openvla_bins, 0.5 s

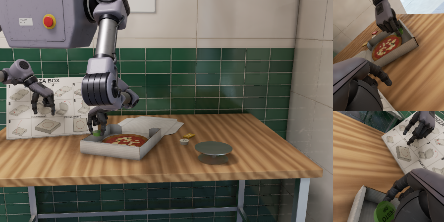R -289 88 1372, -1 97 24, -81 -15 57, 21, tips 15 22 124, 23 71 126, 5 45 63, -12 43 56, -28 41 51. L -563 4 1509, 0 97 25, -100 -3 9, 49, tips 14 -3 124, 24 -90 126, 5 -43 74, -11 -40 66, -27 -38 59. Base. Camera 506, 0 -97 -24

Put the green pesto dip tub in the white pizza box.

127 171 139 128 128 128 14 128 128 128 128 128 128 128 128 128 128 128 128 128 128 128 128 128 128 128 128 128 128 128 128 128 128 128 128 128 128 128 128 128 128 128 128 128 128 128 128
